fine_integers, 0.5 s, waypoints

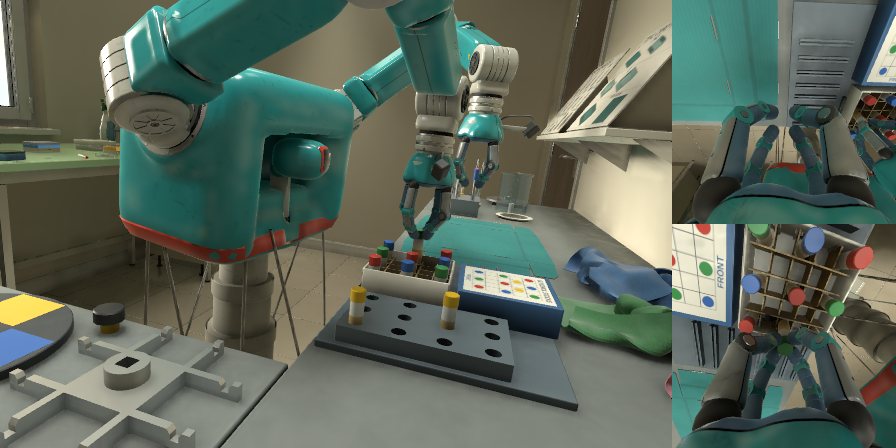R 350 12 101, -2 -4 -100, -92 38 0, 12, tips 0 -12 123, 14 0 123, 0 13 124, -12 0 123. L 395 192 177, -2 -1 -100, 81 -59 -1, 21, tips 0 17 123, 17 0 123, 0 -17 123, -17 0 123. Base. Camera 508 -655 250, -42 88 -22, 89 44 8
34956,1222,10090,17227,-25819,317,1207,0,-1229,12321,1423,0,12329,0,1318,12380,-1180,0,12265,39474,19244,17734,-27959,-14290,337,2077,0,1695,12315,1748,0,12296,0,-1722,12329,-1730,0,12282,0,0,0

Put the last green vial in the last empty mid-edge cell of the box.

34978,1197,7321,17244,-25827,319,35,0,-99,11715,-475,0,11231,300,-682,11280,259,0,11465,39462,19253,17736,-27961,-14290,339,2101,0,1713,12337,1759,0,12293,0,-1740,12331,-1680,0,12322,17,0,0
